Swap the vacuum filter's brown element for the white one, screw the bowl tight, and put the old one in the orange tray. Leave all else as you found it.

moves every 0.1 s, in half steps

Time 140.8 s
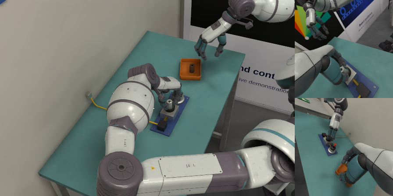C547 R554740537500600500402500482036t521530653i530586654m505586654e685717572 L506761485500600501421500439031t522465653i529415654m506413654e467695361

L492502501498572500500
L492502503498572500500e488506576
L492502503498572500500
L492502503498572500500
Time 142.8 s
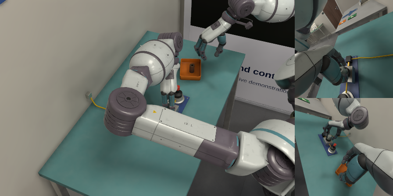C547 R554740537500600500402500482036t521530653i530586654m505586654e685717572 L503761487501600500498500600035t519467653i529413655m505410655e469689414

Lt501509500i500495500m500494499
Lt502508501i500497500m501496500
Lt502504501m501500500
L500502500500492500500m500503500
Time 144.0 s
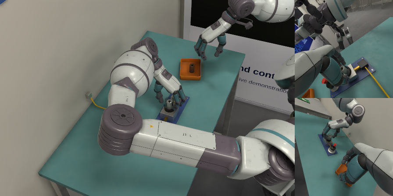C547 R554740537500600500402500482036t521530653i530586654m505586654e685717572 L504761486499600499408499540046t521475654i529409655m506409655e466690395

L502500496502392498500
L502498498504392498500
L504500498504392498500
L504498498504398498500
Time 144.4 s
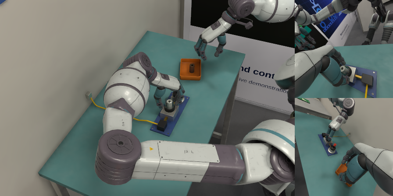C547 R554740537500600500402500482036t521530653i530586654m505586654e685717572 L505761486499600498407499462046t521475654i529409655m506409655e466690372

L504498498504408500500
L504498500504416500500
L504498502504426500500e518484444
L504500502504434500500
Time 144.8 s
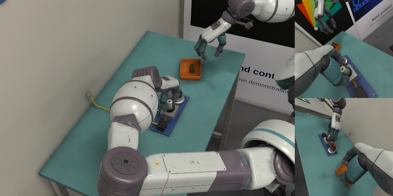C547 R554740537500600500402500482036t521530653i530586654m505586654e685717572 L505761486500600499448499415046t521475654i529409655m506409655e470686357

L504500500502440500500
L502500500502442502500
L502498500502442502500
L504500500500442502500
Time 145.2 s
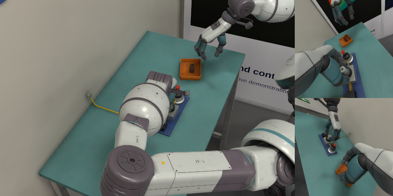C547 R554740537500600500402500482036t521530653i530586654m505586654e685717572 L505761486501600500490500401046t521475654i529409655m506409655e475677353

L504500500500442502500e507478511
R500500500 L502500502500440502500e490514515
L500500502500434502500e479532528
L498500502500428502500e474534543
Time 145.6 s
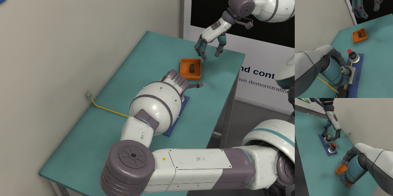C547 R554740537500600500402500482036t521530653i530586654m505586654e685717572 L506761486501600500535499406046t521475654i529409655m506409655e474678357

L500500502500422502500e473532565
L500502502500412502500e480508593
L500502504498404502500
L500500504496398502500e511442640
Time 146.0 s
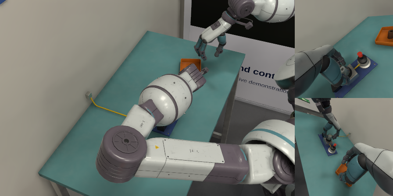C547 R554740537500600500402500482036t521530653i530586654m505586654e685717572 L505761486502600501578499438046t521475654i529409655m506409655e470679374

L500498504496394504500t500497500i500503500m500503500
L500500502496394504500t500494500i500506500m500505500e525456638
L498500502496400502500m500505500
L498500502496418502500t500495500i500506500m500505500
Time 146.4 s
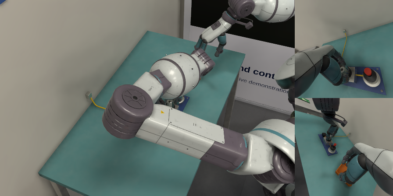C547 R554740537500600500402500482036t521530653i530586654m505586654e685717572 L506761487501600502599499510038t521471654i529413655m506413655e474670400

L500498500496442502500t500500499i500506500m500505500e515492561
L500498500496470502500i500501500m500505500
L500500500496490500500t501495499i500503499m500501499
Lt502483497i500510497m500504498
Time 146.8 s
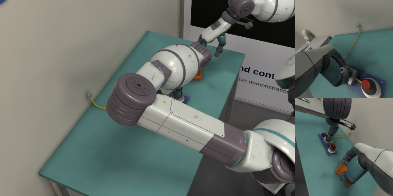C547 R554740537500600500402500482036t521530653i530586654m505586654e685717572 L505761487500600501589500545035t520472653i530416655m506417655e476669408

Lt503474494i500515496m500506497
Lt503477495
Lm500507498
L500500498500514500500i499515496
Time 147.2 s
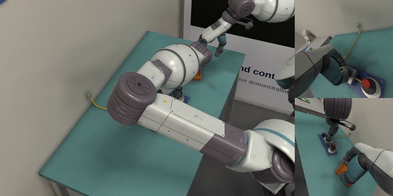C547 R554740537500600500402500482036t521530653i530586654m505586654e685717572 L505761487500600500590500544032t521469653i530416655m505417654e476669408

L500500498500534500500
L500500498500562500500t501478494i499516496e486510445
L500500498502588500500t501475493i500518495m501507497
L500500498502604500500t501472491i500520494m501508497
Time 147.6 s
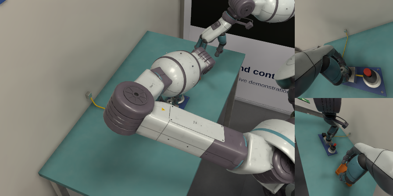C547 R554740537500600500402500482036t521530653i530586654m505586654e685717572 L506761487500600499600500503031t522469653i530417655m505417654e474671397

L500500498502608500500t501470490i499521493m501509496e474548368
L500500498502604500500
L498500498504600500500
L498498496504594498500m501509497
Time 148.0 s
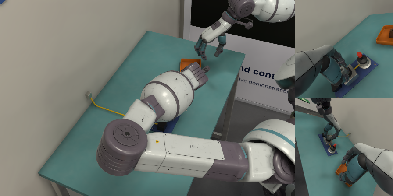C547 R554740537500600500402500482036t521530653i530586654m505586654e685717572 L506761487499600499574500433031t522469653i530417655m505418654e470680371

L498498496504586498500
L498498498502580498500
L498498498502574498500
L496498498504568498500
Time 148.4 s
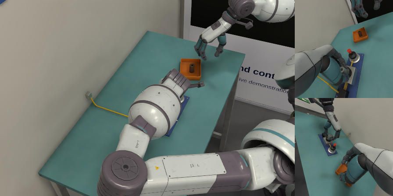C547 R554740537500600500402500482036t521530653i530586654m505586654e685717572 L506761487499600499523499403031t522468653i530417655m506418654e470689355

L496498498504566498500
L496498500502564498500t500470491e497524488
L496498500500564498500
L494498501500566498500
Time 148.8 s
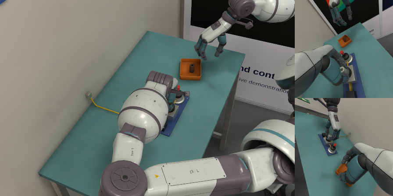C547 R554740537500600500402500482036t521530653i530586654m505586654e685717572 L506761486500600500475500403031t522468653i530416655m506417654e470693352

L494498501500566500500
L494498501500570500500
L494498503500574498500e483518548
L494498503500580498500t499471491
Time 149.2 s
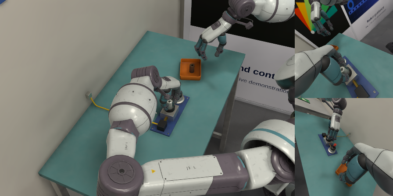C547 R554740537500600500402500482036t521530653i530586654m505586654e685717572 L506761486499600500431500428031t522468653i530416655m506417654e467697359

L494498503500590500500
L494498503498600500500e484504598
L494498505498604500500
L494498505498606500500
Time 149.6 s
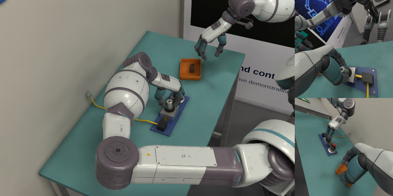C547 R554740537500600500402500482036t521530653i530586654m505586654e685717572 L505761486500600501400500491031t521467653i530416655m506417655e464698378

L494498505498608500500e501496621
L495498507496608502500
L497498506498608502500e513480603
L496498504498608502500
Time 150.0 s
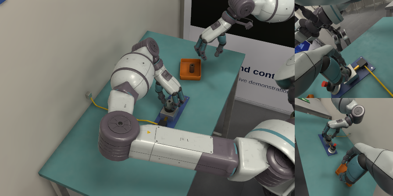C547 R554740537500600500402500482036t521530653i530586654m505586654e685717572 L505761486501600501424500565031t521467653i530416655m506416655e465697400

L496498504498608504500
L498498504498602504500t500481495i500514496m501508497e519474562
L498498504498584504500t501496499i500503499m500502499
L500498502498558504500t501500500i500499500m500499500
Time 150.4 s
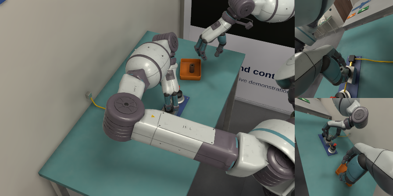C547 R554740537500600500402500482036t521530653i530586654m505586654e685717572 L505761487501600501485500599032t519468653i530415655m506415655e468692412

L498498500498530502500t501500500
Lt501500500i500499500m500499500
L498500500
L500500500t500503500i500496500m500497500
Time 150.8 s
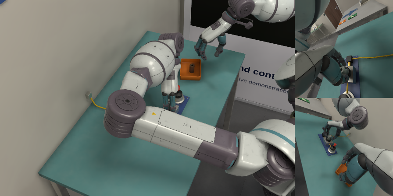C547 R554740537500600500402500482036t521530653i530586654m505586654e685717572 L504761487500600500498500600036t520470653i530414655m505413655e469692414

Lt501507500i500494500m501493500
Li500496500
Lt501503500m500498500
L500500500500494500500
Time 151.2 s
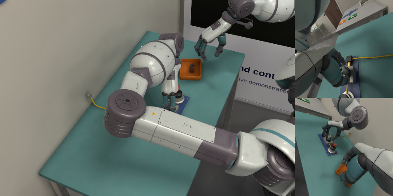C547 R554740537500600500402500482036t521530653i530586654m505586654e685717572 L504761487500600500498500600048t521476653i530409655m506407655e469692414

L500500500500478500500
L500500500500454500500
L500500498502424500500
L500500498502402500500e486510447
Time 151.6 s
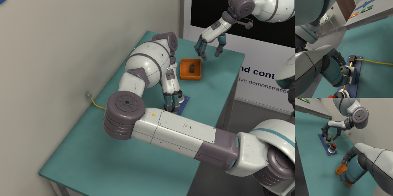C547 R554740537500600500402500482036t521530653i530586654m505586654e685717572 L505761487499600500466500594047t521476653i530409655m506408655e468691411

L500500496500394498500
L500500496500392498500
L500498498502392498500
L502498498502392498500
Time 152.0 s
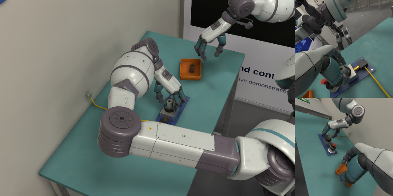C547 R554740537500600500402500482036t521530653i530586654m505586654e685717572 L504761486499600499409499542047t521476653i530409655m506408655e465692395

L502498498502392498500e494516386
L502498498504392498500
L502498498504392498500
L504496500504396498500
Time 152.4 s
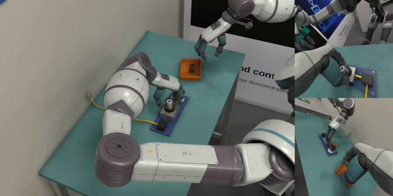C547 R554740537500600500402500482036t521530653i530586654m505586654e685717572 L505761486499600498404499474047t521476653i530409655m506408655e465694372

L504498500504406500500
L504498500504416500500
L504498502504424500500
L502498502504432500500e517480456
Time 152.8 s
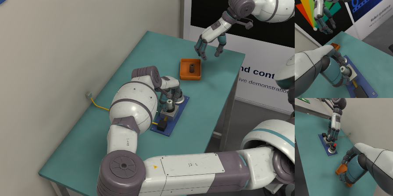C547 R554740537500600500402500482036t521530653i530586654m505586654e685717572 L505761486500600498447499415047t521476653i530409655m506408655e469690357

L502498500504438500500
L504500500502440502500
L504500500502440502500e513472491
L504498502502440502500
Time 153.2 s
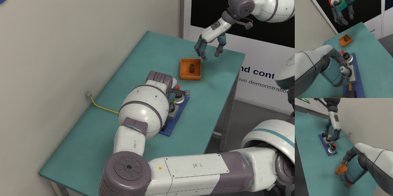C547 R554740537500600500402500482036t521530653i530586654m505586654e685717572 L505761486501600499484499401047t521476653i530409655m506408655e472684353

L502500502500438502500
L500500502500436502500e499486524
L500500502500430502500e486514536
L500500502500424502500e476528553
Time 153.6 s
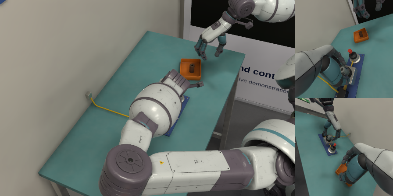C547 R554740537500600500402500482036t521530653i530586654m505586654e685717572 L506761486501600500537499407047t521476653i530409655m506408655e472682357

L500500502500416502500e474526579
L500500504498410502500e483496604
L500500504498402502500
L500498504498396504500e513442641
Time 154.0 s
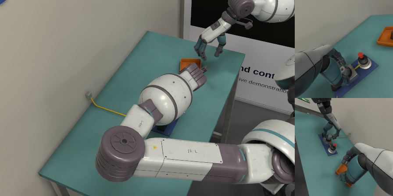C547 R554740537501600500402501482036t521530653i530586654m505586654e685717572 L505761487502600501587498450047t521476653i530409655m506408655e469681376

L500498504496394504500t500496500i500504500m500504500
L498500504496392502500t500494500i500506500m500506500e523462636
L498500502496404502500i500506500m500506500
L500500500494424503500t500496500i500506500m500506500
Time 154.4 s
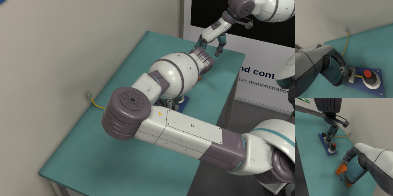C547 R554740537500600500402500482036t521530653i530586654m505586654e685717572 L505761487501600502597498523037t521471653i530414655m506414655e473674401

L500498500494450503500t500501500i500506500m500506500e512494553
Lt501496499i500503499m500502499
L500500500498496500500t502484496i499510497m500505497
Lt503473493i499516495m501508497
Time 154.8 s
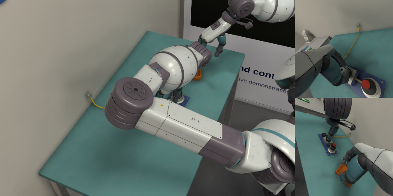C547 R554740537500600500402500482036t521530653i530586654m505586654e685717572 L505761487500600500590500544033t521471653i530417655m505416655e474673407

Lt503470491i499518494m501509496
L500498500500510500500t503470491i500519494m501510497
L500498498500528500500
L502498498500554500500
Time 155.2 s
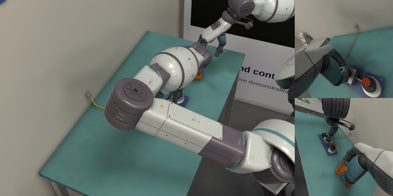C547 R554740537500600500402500482036t521530653i530586654m505586654e685717572 L505761487500600500593500536031t522468653i531418654m506417654e474673406

L502498498500584500500e481516422
L502498498502602500500
L500500496502608500500
L500498496502606500500e481556361
